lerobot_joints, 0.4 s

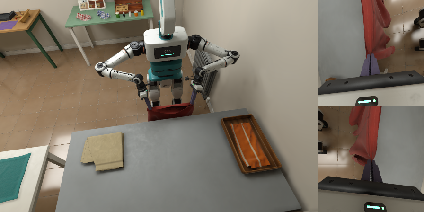R joints 76 62 -83 128 65 -69 -22, 444 -186 130, 37 21 -90, 93 -3 37, 5. L joints 77 56 -85 129 63 -72 -15, 442 155 131, 37 -21 -90, -93 -5 -37, 3. Torso joints 384. Base. Camera 1150 -156 1143, -58 3 -82, 12 99 -4
{"right_j1.pos": 75.6, "right_j2.pos": 62.2, "right_j3.pos": -83.3, "right_j4.pos": 128.4, "right_j5.pos": 65.4, "right_j6.pos": -69.3, "right_j7.pos": -21.7, "right_grip.pos": 4, "left_j1.pos": 76.7, "left_j2.pos": 56.1, "left_j3.pos": -84.6, "left_j4.pos": 128.6, "left_j5.pos": 63.0, "left_j6.pos": -72.0, "left_j7.pos": -14.8, "left_grip.pos": 2, "t1.pos": 384.2, "forward.pos": 0.0, "left.pos": 0.0, "turn_left.pos": 0.0}

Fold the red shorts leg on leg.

{"right_j1.pos": 70.9, "right_j2.pos": 57.2, "right_j3.pos": -86.0, "right_j4.pos": 120.4, "right_j5.pos": 57.5, "right_j6.pos": -65.0, "right_j7.pos": -22.3, "right_grip.pos": 4, "left_j1.pos": 72.1, "left_j2.pos": 51.9, "left_j3.pos": -87.5, "left_j4.pos": 120.3, "left_j5.pos": 55.6, "left_j6.pos": -67.7, "left_j7.pos": -16.4, "left_grip.pos": 0, "t1.pos": 384.3, "forward.pos": 0.2, "left.pos": 0.0, "turn_left.pos": 0.0}
